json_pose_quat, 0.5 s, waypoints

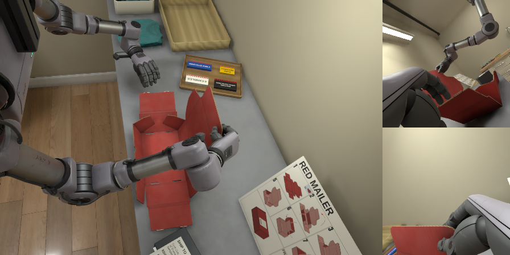R 562 -34 269, -2 87 -50, 99 8 9, 0, tips 15 41 124, 21 55 126, 5 50 125, -11 46 121, -28 46 109. L 371 337 104, 25 -71 -66, -21 63 -75, 52, tips 15 -14 124, 24 -80 125, 5 -81 125, -14 -81 122, -35 -81 110. Base. Camera 295 -524 986, 21 56 -80, 98 -18 12
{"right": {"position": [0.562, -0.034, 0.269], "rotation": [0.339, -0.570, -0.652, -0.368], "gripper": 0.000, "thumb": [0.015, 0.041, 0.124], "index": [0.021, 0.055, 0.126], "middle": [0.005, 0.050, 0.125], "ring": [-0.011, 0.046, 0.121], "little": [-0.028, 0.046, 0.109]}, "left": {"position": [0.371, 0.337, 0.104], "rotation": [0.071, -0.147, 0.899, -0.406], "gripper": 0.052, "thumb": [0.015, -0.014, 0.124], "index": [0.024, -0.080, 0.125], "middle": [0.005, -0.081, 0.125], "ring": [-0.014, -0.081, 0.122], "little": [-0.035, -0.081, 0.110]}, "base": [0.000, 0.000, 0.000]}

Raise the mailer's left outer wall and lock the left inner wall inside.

{"right": {"position": [0.574, -0.033, 0.262], "rotation": [0.334, -0.569, -0.653, -0.372], "thumb": [0.016, 0.076, 0.106], "index": [0.019, 0.030, 0.113], "middle": [0.005, 0.037, 0.118], "ring": [-0.011, 0.043, 0.120]}, "left": {"position": [0.378, 0.340, 0.093], "rotation": [0.062, -0.129, 0.903, -0.405], "gripper": 0.051, "thumb": [0.015, -0.013, 0.124], "middle": [0.005, -0.079, 0.125]}}
